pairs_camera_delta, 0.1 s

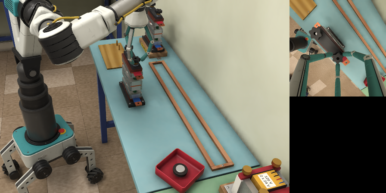R -37 -149 1183, -4 79 61, 60 51 -61, 38, tips 0 -25 200, 22 12 200, -22 13 199. Camera 828, 4 -79 -61

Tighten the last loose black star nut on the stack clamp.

position x=+0 y=+1 z=+1 rotation rx=+0.2 ry=-1.9 rz=-1.5 grip=-8 thumb thumb_x=+0 thumb_y=+5 thumb_z=+0 index index_x=-5 index_y=-2 index_z=+0 middle middle_x=+4 middle_y=-2 middle_z=+0
